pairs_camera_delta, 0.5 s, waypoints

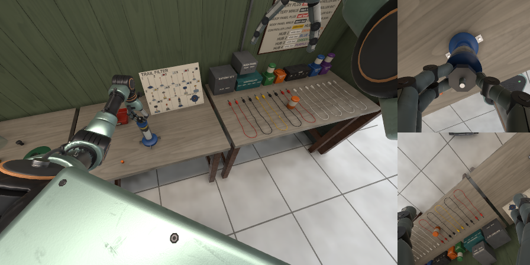R 229 -250 419, 0 59 81, -93 -30 22, 126, tips 0 -75 146, 12 74 147, -12 74 147. L -323 -75 849, -1 58 81, 96 23 -16, 27, tips 0 22 144, 12 -22 146, -12 -23 146. Base. Camera 865, 0 -58 -81

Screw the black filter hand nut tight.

R: position x=+0 y=+0 z=+0 rotation rx=+0.1 ry=+0.0 rz=+0.0 | L: position x=-1 y=+0 z=-1 rotation rx=-0.2 ry=+35.8 rz=+49.6 grip=-15 thumb thumb_x=+0 thumb_y=-23 thumb_z=-9 index index_x=+0 index_y=+19 index_z=-6 middle middle_x=+0 middle_y=+21 middle_z=-7 | base forward=+0 left=-1 turn_left=+0.0
